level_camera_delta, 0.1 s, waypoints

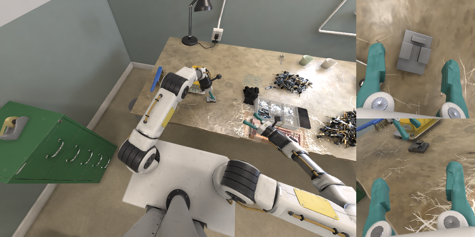R 405 585 316, -54 19 82, 83 1 55, 72. L 231 641 551, 52 85 1, 2 0 -100, 72. Camera 716, 0 88 48, 100 0 0

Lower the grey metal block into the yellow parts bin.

R500500500500500500500 L502501498500502500501
